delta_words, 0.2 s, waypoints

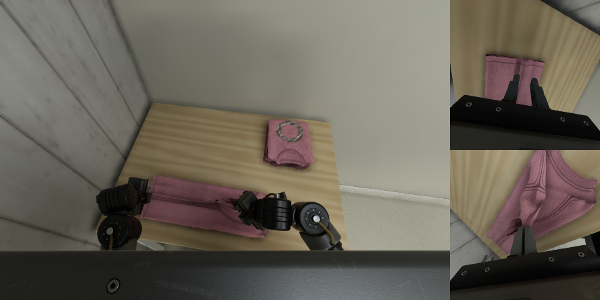R 51 711 214, -36 87 33, 61 48 -63, 2. L -282 724 271, -3 91 42, 18 -41 90, 24. Base. Head 0 58. Camera 826, 0 85 53, 100 0 0

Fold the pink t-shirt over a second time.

R left 4 up 13 away 13 cw 5 tipleft 3 close 1 L right 0 B500500500
